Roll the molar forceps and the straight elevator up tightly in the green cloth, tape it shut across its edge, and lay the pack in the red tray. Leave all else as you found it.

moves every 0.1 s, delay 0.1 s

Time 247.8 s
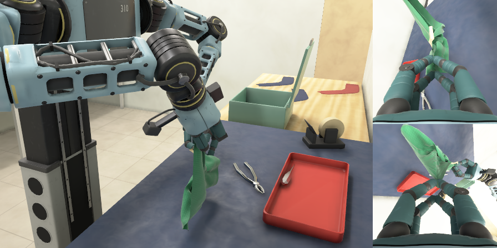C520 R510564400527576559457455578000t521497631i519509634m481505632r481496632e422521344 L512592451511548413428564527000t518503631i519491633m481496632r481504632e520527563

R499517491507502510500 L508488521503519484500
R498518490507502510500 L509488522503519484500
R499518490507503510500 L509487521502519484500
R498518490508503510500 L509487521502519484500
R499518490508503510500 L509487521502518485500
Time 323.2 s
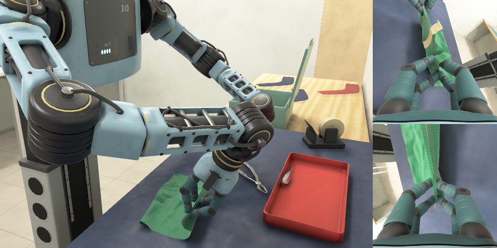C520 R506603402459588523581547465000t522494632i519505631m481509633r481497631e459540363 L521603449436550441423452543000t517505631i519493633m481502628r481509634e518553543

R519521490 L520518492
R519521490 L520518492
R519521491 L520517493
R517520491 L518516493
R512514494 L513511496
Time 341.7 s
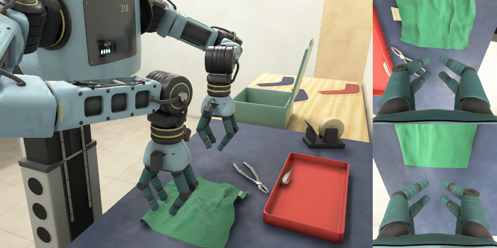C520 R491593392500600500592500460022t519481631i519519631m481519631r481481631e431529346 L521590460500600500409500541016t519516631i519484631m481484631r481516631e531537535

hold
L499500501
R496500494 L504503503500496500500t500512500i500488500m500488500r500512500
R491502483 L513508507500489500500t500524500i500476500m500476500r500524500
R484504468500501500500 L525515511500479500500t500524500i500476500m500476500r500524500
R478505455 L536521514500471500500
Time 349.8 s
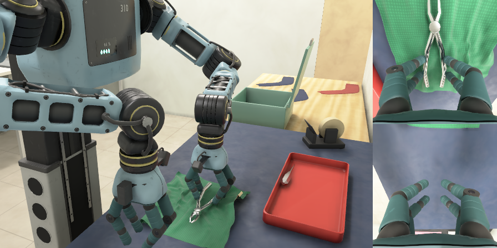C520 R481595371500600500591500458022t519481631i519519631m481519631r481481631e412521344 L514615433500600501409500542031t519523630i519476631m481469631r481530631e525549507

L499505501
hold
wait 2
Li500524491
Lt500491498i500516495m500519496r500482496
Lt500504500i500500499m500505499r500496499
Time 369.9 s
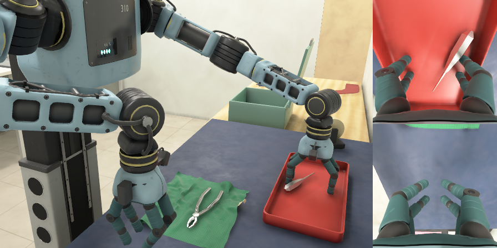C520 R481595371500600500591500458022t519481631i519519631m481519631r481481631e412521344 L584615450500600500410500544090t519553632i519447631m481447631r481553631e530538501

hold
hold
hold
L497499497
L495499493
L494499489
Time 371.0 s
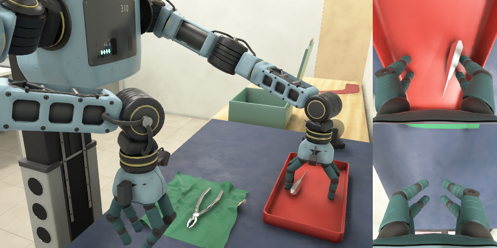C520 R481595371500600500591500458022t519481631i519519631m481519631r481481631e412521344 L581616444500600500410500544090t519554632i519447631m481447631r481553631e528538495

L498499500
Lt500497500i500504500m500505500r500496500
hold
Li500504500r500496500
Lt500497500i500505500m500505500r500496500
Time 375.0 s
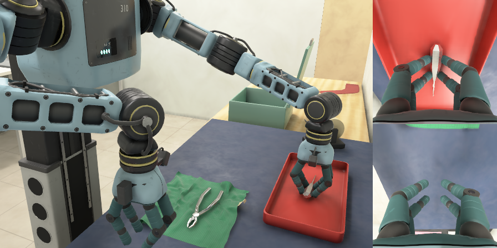C520 R481595371500600500591500458022t519481631i519519631m481519631r481481631e412521344 L581615444500600500410500544015t519517631i519486632m481488631r481512631e528538494

hold
L497489502e506495509
L496478502
L492468502
L486465500
L471470495
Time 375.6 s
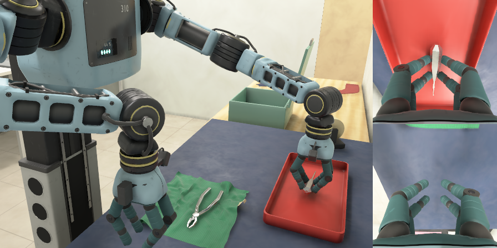C520 R481595371500600500591500458022t519481631i519519631m481519631r481481631e412521344 L580609443500600500410500544015t519517630i519486632m481488631r481512631e531535502

L456478490
L444485485
L436491483e501505511
L433494481
L431496481
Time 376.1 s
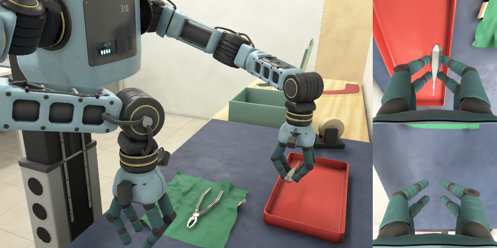C520 R481595371500600500591500458022t519481631i519519631m481519631r481481631e412521344 L561602438501600500410501544015t519517630i519486632m481488631r481512631e533536510

L431499482
L430502482
L430505483500499501500
L430506483
L431506484e490512481
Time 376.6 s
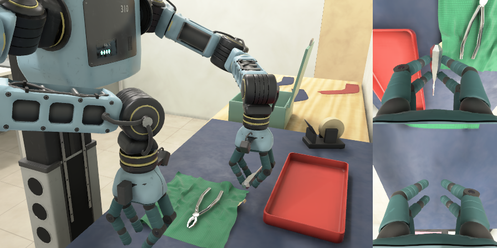C520 R481595371500600500591500458022t519481631i519519631m481519631r481481631e412521344 L534602431500600500410500544015t519517630i519486632m481488631r481512631e530541507

L431506483500499500500t500485495i500527486r500477489e488511477
L431507484
L433507484
L440506486500499501500
L450505489
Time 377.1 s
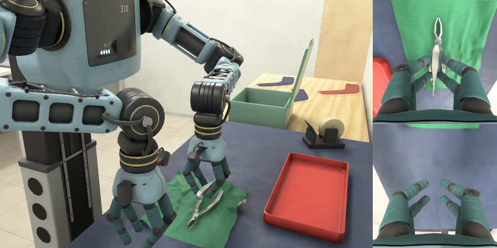C520 R481595371500600500591500458022t519481631i519519631m481519631r481481631e412521344 L507605424501600500410500543015t519517631i519486631m481488631r481512631e524546497

L467502493
hold
hold
hold
hold
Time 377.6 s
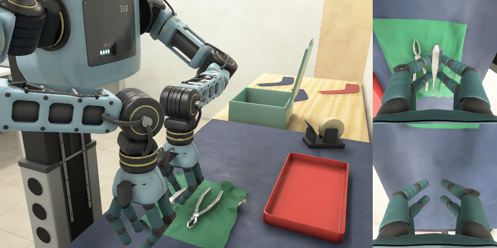C520 R481595371500600500591500458022t519481631i519519631m481519631r481481631e412521344 L496606421500600500409500542015t519517631i519486631m481488631r481512631e521548493

hold
hold
L500500501
L501500501
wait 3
L500508502
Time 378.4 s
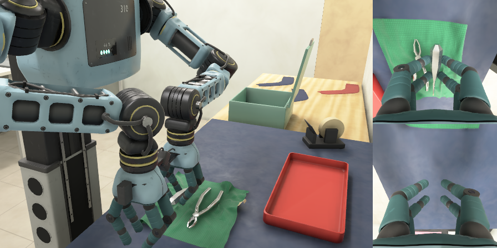C520 R481595371500600500591500458022t519481631i519519631m481519631r481481631e412521344 L496606421500600500409500542015t519517631i519486631m481488631r481512631e521548493

L500515501
L500520501
L500520501
L499517502
L500515502
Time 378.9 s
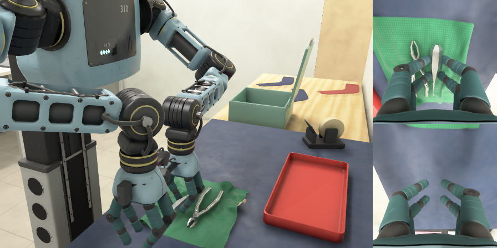C520 R481595371500600500591500458022t519481631i519519631m481519631r481481631e412521344 L497613421500600501409499542015t519517631i519486631m481488631r481512631e520551494

L499510501
hold
Lt500484493r500477488
hold
hold
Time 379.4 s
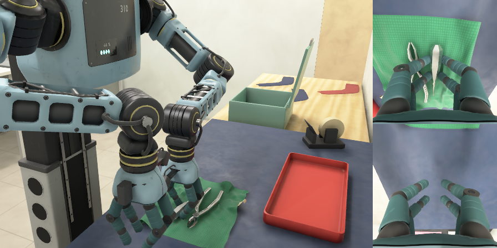C520 R481595371500600500591500458022t519481631i519519631m481519631r481481631e412521344 L497616421500600500409500542015t519517631i519486632m481488631r481512631e519551494

Lt500486495i500524489m500520490r500479490
Lt500493497i500512494m500508495r500491495
Lt500502500i500498499m500495500r500505500
Lt500505500i500493499m500490500r500510500
Lt500506501i500493500m500490501r500511501
Li500494500r500507501
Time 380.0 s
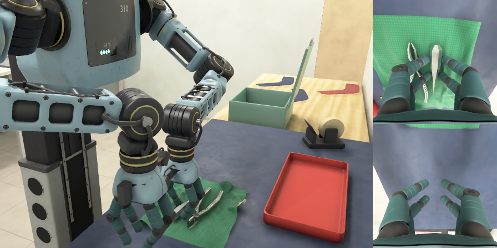C520 R481595371500600500591500458022t519481631i519519631m481519631r481481631e412521344 L497616421500600500409500542023t519520631i519481631m481482631r481518631e519551494

Lt500501500i500497500m500497500r500503500
Li500499500
R497500505500492500500t500502499i500497499m500498499r500503499 L500498502
R494502512500479500500t500507498i500489496m500490497r500511497 L500494502i500501500
R490505519500465500500t500502500i500496499m500497500r500503499 L500490501
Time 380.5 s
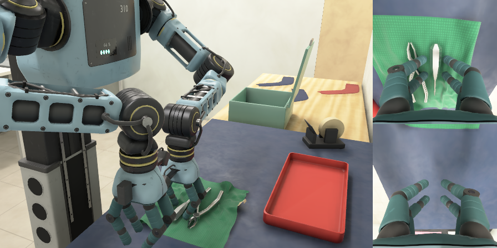C520 R481595371500600500593500462020t519482631i519518631m481518630r481482631e412522344 L497616421500600500409500542029t519522631i519477631m481478631r481523631e519551494

R489506524500457500500t500506498i500489496m500490497r500510496 L499487501r500499500e505493499
R487506526500454500500t500500501i500500501m500500501r500501500 L499485503t500499500i500503500m500502500r500498500
R487506526500453500500t500506498i500491497m500491497r500509497 L499484506t500494498i500510497m500510497r500490497
R487506525500453500500t500497502i500506503m500505503r500494503 L500485511t500498499i500504499m500503499r500497499
R488506525500453500500m500505502 L499486516t500493498i500511496m500511497r500489497
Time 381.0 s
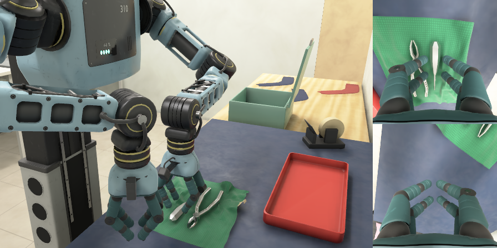C520 R476598380500600500598500520004t519488629i519508628m481509628r481492628e412523345 L497610422500600500409500542020t519519630i519483630m481482630r481518630e521549495

R488506525500453500500 L498489521t500500501i500501500m500501500r500499500
R489506526500453500500i500504501 L498490524t500494499i500510497m500509497r500490497
R491506526500453500500 L497492526t500503502i500494503m500494503r500505503
R494506526500453500500 L497494527r500506502
R497507526500453500500e518509501 L498497528m500493503
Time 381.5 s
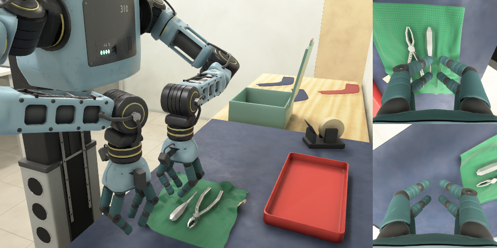C520 R472601390501600500565500576015t519484631i519516631m481515631r481484631e414526345 L496606430500600500409500542013t519516630i519487629m481486629r481513629e524549502

R499507526500453501500 L498499529r500504501
R502506527500453501500 L498501529500500500500i500498500
R505506527500453501500 L498502528
R506506527500453500500 L498504528
R507507527500453500500 L499504528
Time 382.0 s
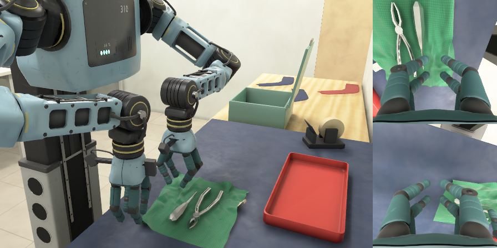C520 R473604400500600500505500600015t519484631i519516631m481515631r481484631e424531346 L495606441500600500409500542022t519519631i519481631m481481631r481519631e526549512

R507507527500453500500 L498505527
R508507526500453500500 L498504526e503496522
R507506526500453500500 L498504524
R507506526501453500500 L499503521
R507506526501453500500e532504511 L499503517
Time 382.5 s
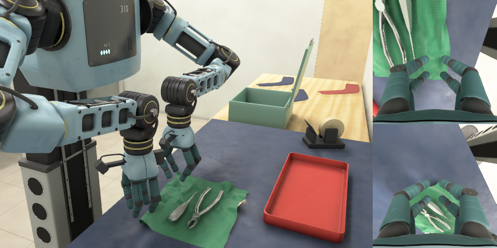C520 R476606410500600500443500582016t519484631i519516631m481515631r481484631e436535349 L495608451500600500409500542022t519519631i519481631m481481631r481519631e527548521

R507506526501454500500 L499503514
R506505521500462500500 L499502510
R503503514500476500500 L499501506
hold
hold
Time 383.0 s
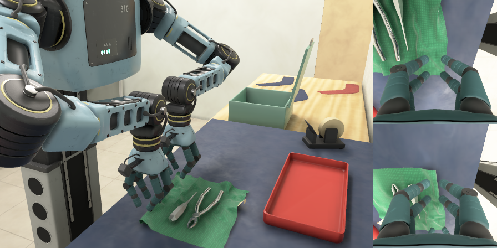C520 R479609419499600500410499543016t519484631i519516631m481515631r481484631e445536353 L495609456500600500409500542022t519519631i519481631m481481631r481519631e527548525

R499500501
hold
R499501501 L500501501
R499507501 L499507501
R499514501 L498514501
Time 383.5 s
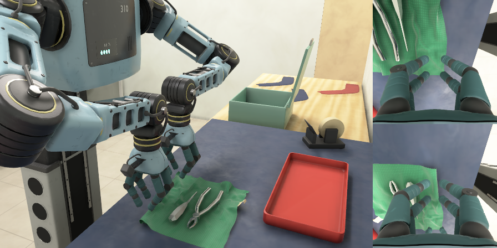C520 R479609419499600500409499542016t519484631i519516631m481515631r481484631e445537353 L495609456500600500409500542022t519519631i519481631m481481631r481519631e527548525

R498518501 L498517501
R499517500 L498517501
R498515500 L498515501
R499512500 L499513501
R499508501 L499508501
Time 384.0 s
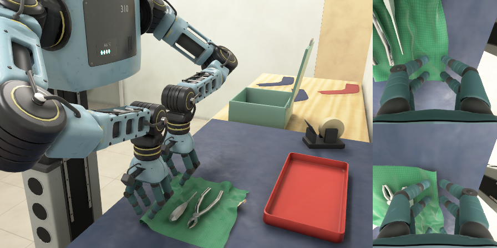C520 R478615419499600500409499542016t519484631i519516631m481515631r481484631e445539354 L495615456500600500409500542022t519519631i519481631m481481631r481519631e525551525

hold
hold
hold
Rt500505500i500495500m500496500r500505500 Lt500495500i500505500m500505500r500495500
hold
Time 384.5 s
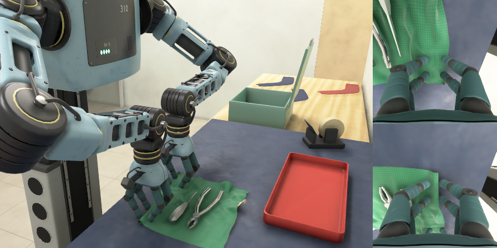C520 R478616419500600500409500542014t519485631i519515631m481515631r481485631e445540354 L494616456500600500409500542020t519518631i519482631m481482631r481518631e525551525

Rt500505500i500495500m500496500r500505500 Lt500495500i500505500m500505500r500495500
Rt500505500i500495500m500496500r500505500 Lt500495500i500505500m500505500r500495500
Rt500504500i500495500m500496500r500505500 Lt500495500i500505500m500505500r500495500
Rt500504500i500495500m500496500 Lt500495500i500505500m500505500r500495500
Rt500504500i500495500m500495500r500505500 Lt500495500i500505500m500504500r500495500
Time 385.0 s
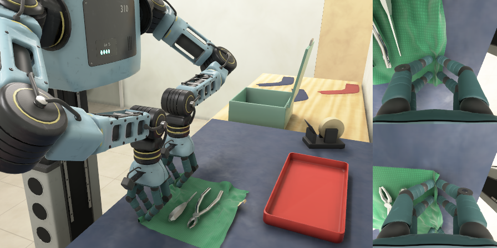C520 R478616419500600500409500542000t519492631i519508631m481510631r481492631e445540354 L494616456500600500409500542004t519509631i519489631m481490631r481510631e525551525

Rt500505500i500494500m500495500r500505500 Lt500496500i500505500m500504500r500496500
R499502500t500500499i500498499m500494500r500506500 Lt500496500i500505500m500504500r500496500
Rt500500499m500493499r500507499 Lt500495500i500505500m500505500r500495500
Rm500494499r500503499 Lt500498500i500501500m500505500
Rt500515493i500479489m500479488r500521488 Lt500499499i500501499m500506499r500494499
Rt500526485i500464474m500463473r500537473 Lt500497499i500503499m500503499r500496499
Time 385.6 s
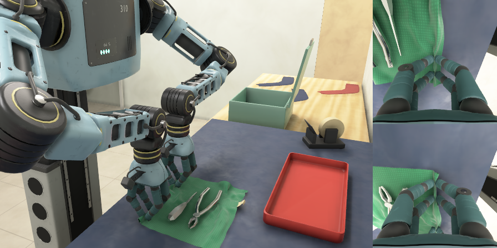C520 R478616419500600501409500542000t519492631i519508632m481508633r481492633e445539354 L494616456500600499409500542000t519507632i519491632m481492632r481508632e525551525

Rt500533476i500454459m500455457r500546457 Lt500485493i500522489m500521489r500479489
Rm500455458 Lt500474484i500537474m500536473r500464473
Lt500467475i500546459m500545458r500455458
Ri500455459r500545458
hold
Lt499468476
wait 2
R503492498 L504492499
R508482496 L510482496
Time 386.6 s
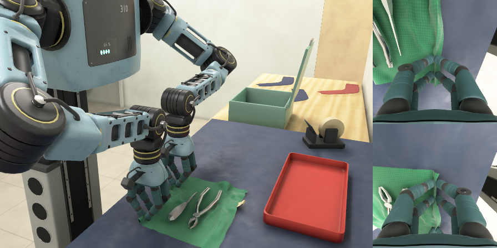C520 R478616419500600501409500542000t519493631i519507631m481508632r481493632e445539354 L495616456500600500409500542000t519505631i519492632m481493632r481507632e525551525

R517474493 L519474491
R524472490 L526472488
R530477487 L531477486
R533484485 L535484485e509485493
R534493485 L535493485
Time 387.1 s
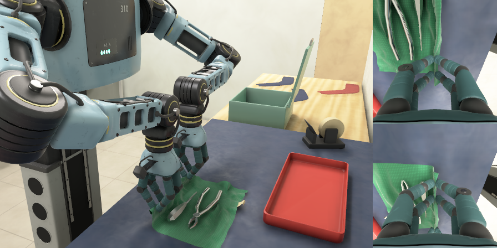C520 R488607415499600500409499542000t519493631i519507631m481508632r481493632e447534353 L505607451500600500409500542000t519505631i519492632m481493632r481507632e529546523

R533499485 L534500485
R529504487 L530505486
R526507489 L527508488
R522510490 L524510489
R520512491 L522511491
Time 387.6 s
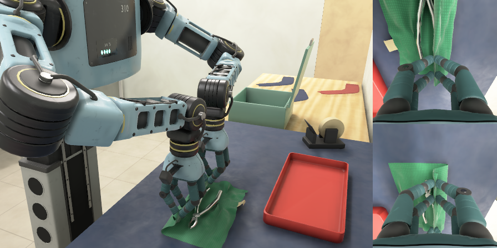C520 R500608409499600500409499542000t519493631i519507631m481508632r481493632e451534354 L517609445500600500409499542000t519505631i519492632m481493632r481507632e530544520

R517512492 L519512492
R515511493 L515511494
R509508496 L510508496
R505504498
hold
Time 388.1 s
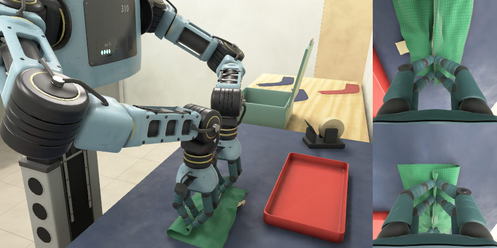C520 R506612406499600500409499542000t519493631i519507631m481508632r481492632e453535356 L524612442500600500409500542000t519505631i519492632m481493632r481507632e529545518

hold
hold
R503501499 L504501498
R507502497 L509502496
R507502497 L509502496
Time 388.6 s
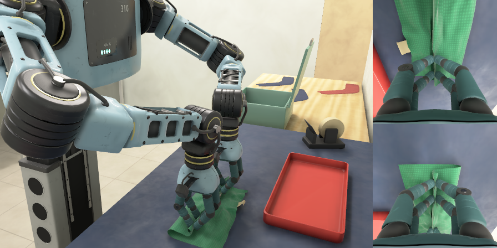C520 R507613406499600500409499542000t519493631i519507631m481508632r481492632e453535356 L525613442500600500409500542000t519505631i519492632m481493632r481507632e529545517

hold
L501500499
R500500501500500499500
hold
hold
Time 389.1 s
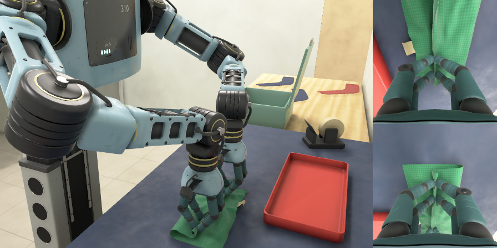C520 R508613405500600500409500542000t519493631i519507631m481508632r481492632e454535357 L526613441500600500409500542000t519505631i519492632m481493632r481507632e529545517

hold
R499499500
Rt500532477i500455460m500456459r500545459 Li500545460m500544459r500456459
R500499500t500524485i500464473m500464472r500536472 L500499500t499477484i500536473m500536472r500464472
R501499500t500507495i500486491m500486490r500514490 L501499500t499494495i500514491m500514491r500487491
Rt500494500i500505499m500505498r500495498 Lt500508500i500496499m500495499r500506499
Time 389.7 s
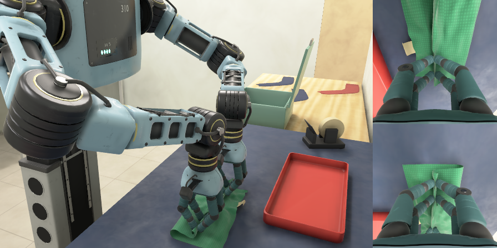C520 R508613405500600500409500542000t519493631i519508631m481508632r481492632e454535357 L526613441500600500409500542000t519506631i519492631m481492632r481507632e529545516

R502499500t500492500i500508499m500508499r500492499 L502499500t500510500i500492500m500492499r500508499
R502498499t500491501i500510500m500509500r500491500 Lt500510501i500491501m500491500r500509500
R502497499t500495501i500506501m500506501r500494501 L502497499t500505501i500494501r500506501
R502490499t500499501i500502501m500502501r500498501 L502490499t500501500i500498500m500498500r500502500
R503483498500502500500t500498500i500503500m500503500r500497500 L504482498500501500500t500502500i500497500m500497500r500503500
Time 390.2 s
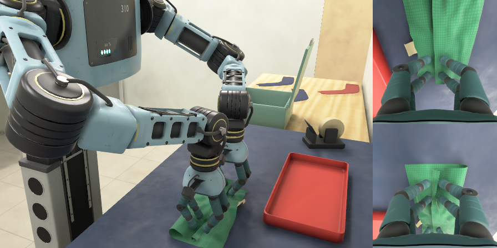C520 R509613405500600500409500542016t519484631i519516631m481516631r481484631e454535357 L527613441500600500409500542016t519516631i519484631m481484631r481516631e530544516

R505479496500511500500i500502500m500502500r500498500 L506479499500510500500
R506480493500523500500i500502500e500491496 L508480500501522499500i500498500e508485498
R507484489501534500500 L511485501501534499500e508483497
R508488486501542499500 L513488501501542499500
R508492485501547499500 L514492501501547499500
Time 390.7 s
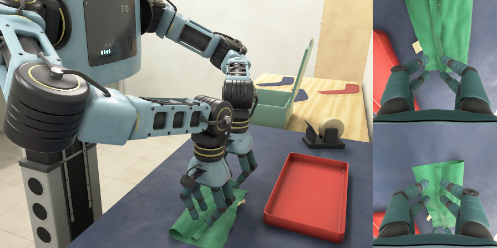C520 R512606402500600501423500563019t519482631i519518631m481518631r481482631e453532355 L531606440501600500422500563020t519518631i519482631m481482631r481518631e532539516

R508496486501549498500 L514495501501549499500
R509498486500550498500 L515497502501550498500
R509499485500550498500 L515499502501550498500
R509501484500550499500 L515501502500550498500
R509503485500549498500 L515503502500549499500
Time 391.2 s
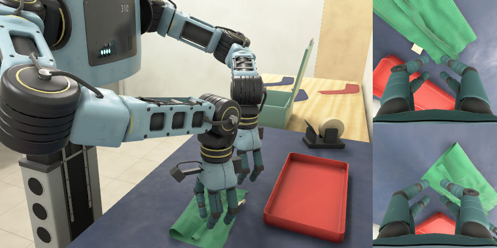C520 R516604396503600501480500598019t519482631i519518631m481518631r481482631e451533355 L537604440503600500479500598020t519518631i519482631m481482631r481518631e534535516

R509505485500548498500 L515505502500549499500e503492500
R508507487500546498500 L514506502500546498500e503493499
R505505491500533499500 L509506501500534498500
R502503495
L501501501
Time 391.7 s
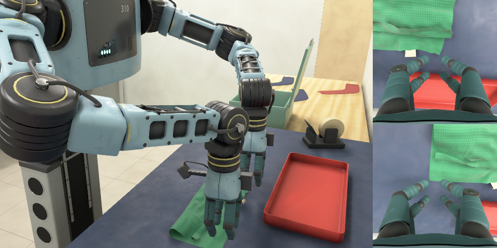C520 R519606390505600499539499592019t519482631i519518631m481518631r481482631e451536355 L542606441505600498538500592020t519518631i519482631m481482631r481518631e535533516

hold
hold
hold
R503508504 L495508498
R506517506e510505508 L492517496
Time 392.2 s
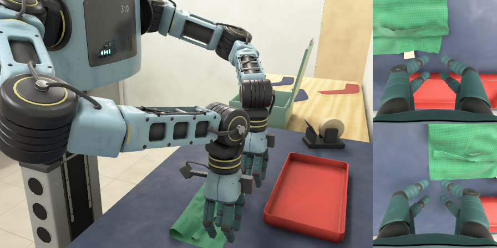C520 R519607390505600498541500591019t519482631i519518631m481518631r481482631e451536355 L542607441505600498542500591020t519518631i519482631m481482631r481518631e535533516

R507522507 L491522495
R506522506 L492522496
R503519505 L495519498
R501516503 L496516500
R499510502 L498510500
